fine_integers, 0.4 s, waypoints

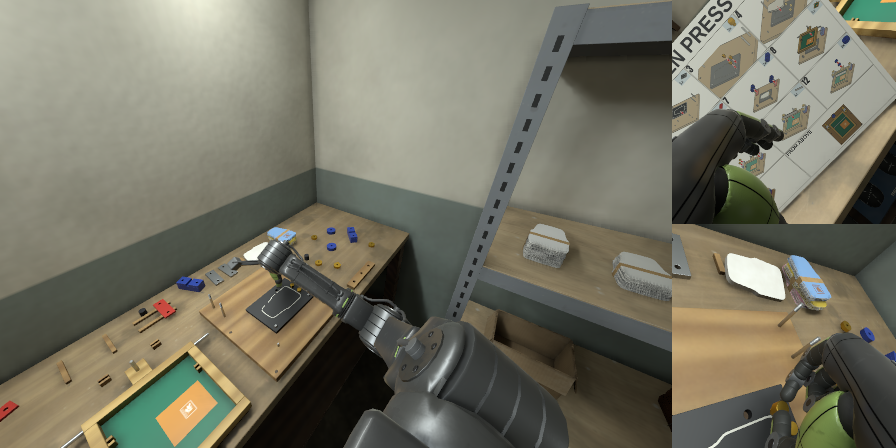R 546 -432 862, 5 -5 -100, 70 -71 7, 3, tips 17 34 106, 19 57 108, 6 45 63, -10 43 57, -22 42 51. L 331 358 969, -1 -1 -100, -91 42 0, 96, tips 15 12 123, 21 -106 124, 4 -106 125, -13 -107 122, -28 -104 102. Base. Head -54 31. Camera 74 -72 1419, 50 -69 -52, -81 -58 0
54624,-43161,86224,28490,11687,368,275,1747,3359,10650,1869,5741,10812,637,4525,6344,-1044,4253,5664,-2176,4166,5147,33138,35757,96865,16879,-26399,20,9600,1505,1198,12309,2111,-10565,12424,399,-10618,12530,-1256,-10691,12154,-2815,-10436,10223,0,0,0,-9485,5494

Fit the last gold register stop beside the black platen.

55429,-42039,84320,28421,11870,421,0,1749,3554,10455,1937,5434,10608,638,4396,6567,-1044,4153,5864,-2076,4066,5347,33126,35742,96877,16878,-26397,39,9600,1503,1195,12310,2112,-10563,12425,399,-10617,12531,-1257,-10692,12153,-2817,-10435,10224,0,-6,0,-9481,5494
